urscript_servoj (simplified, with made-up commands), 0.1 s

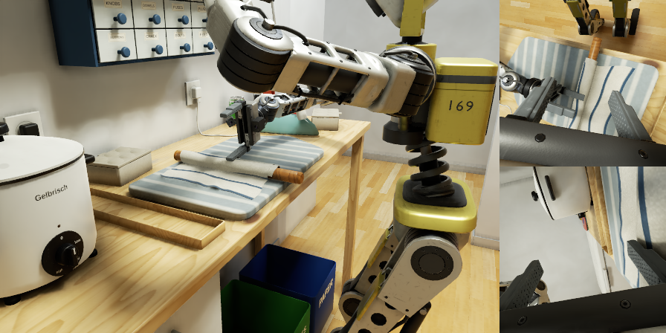R joints 66 33 -83 101 -48 15 25, 446 92 121, 15 97 -17, -2 -16 -99, 109. L joints 107 52 -71 100 132 -106 56, 351 171 302, -22 -38 -90, 11 91 -41, 70. Torso joints 428. Base. Camera 32 974 380, 35 -87 -33, -93 -37 -1
right: servoj([1.1492, 0.5804, -1.4563, 1.7702, -0.8348, 0.2666, 0.4402])
right: rq_move(2)
left: servoj([1.8649, 0.9014, -1.2418, 1.7509, 2.3078, -1.8457, 0.9701])
left: rq_move(92)
set_torso([0.428])
set_base([0.000, 0.000, 0.0000])

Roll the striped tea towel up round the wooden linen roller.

right: servoj([1.1894, 0.4951, -1.5050, 1.7142, -0.8468, 0.2237, 0.4746])
right: rq_move(0)
left: servoj([1.8645, 0.9010, -1.2419, 1.7486, 2.3078, -1.8466, 0.9689])
